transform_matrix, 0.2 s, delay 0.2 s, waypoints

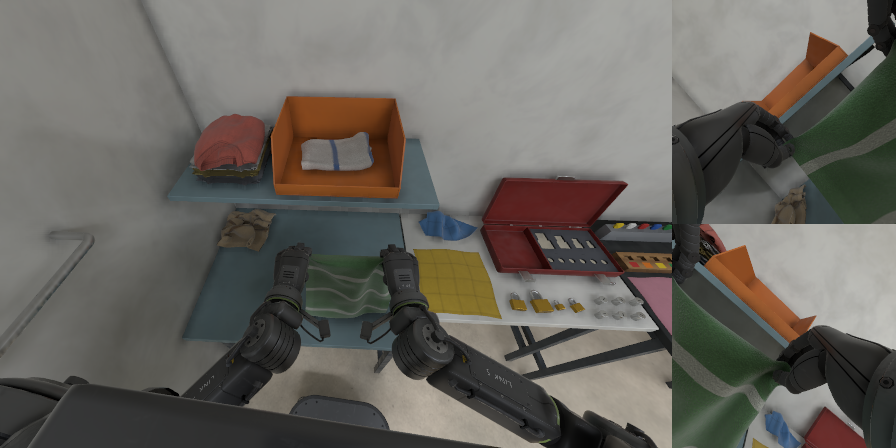R 417 -65 1107, 66 10 -74, 73 12 67, 4, tips 13 34 103, 18 50 105, 4 50 105, -11 47 103, -23 47 92. L 403 111 1105, 67 2 -74, -74 -1 -67, 0, tips 14 -37 102, 18 -51 106, 4 -48 105, -10 -44 102, -23 -45 92. Base. Head 7 50. Camera 128 9 1575, 63 8 -77, 12 -99 0
right matrix: -0.159 0.733 0.661 0.417 0.987 0.120 0.105 -0.065 -0.002 0.669 -0.743 1.107; gripper: 0.004; thumb: 0.013 0.034 0.103; index: 0.018 0.050 0.105; middle: 0.004 0.050 0.105; ring: -0.011 0.047 0.103; little: -0.023 0.047 0.092
left matrix: 0.020 -0.742 0.670 0.403 -1.000 -0.013 0.015 0.111 -0.003 -0.670 -0.742 1.105; gripper: 0.000; thumb: 0.014 -0.037 0.102; index: 0.018 -0.051 0.106; middle: 0.004 -0.048 0.105; ring: -0.010 -0.044 0.102; little: -0.023 -0.045 0.092
base: 0.000 0.000 0.000
head: 0.122 0.880

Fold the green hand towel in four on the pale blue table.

right matrix: -0.159 0.732 0.662 0.421 0.987 0.119 0.105 -0.064 -0.002 0.670 -0.742 1.103; gripper: 0.000; thumb: 0.014 0.047 0.098; index: 0.017 0.042 0.102; middle: 0.004 0.047 0.104; ring: -0.010 0.045 0.102; little: -0.024 0.048 0.092
left matrix: 0.020 -0.742 0.670 0.408 -1.000 -0.013 0.016 0.111 -0.003 -0.670 -0.742 1.101; thumb: 0.014 -0.048 0.098; index: 0.017 -0.040 0.101; middle: 0.004 -0.045 0.103; ring: -0.010 -0.045 0.102
base: 0.000 0.000 0.001
head: 0.131 0.865
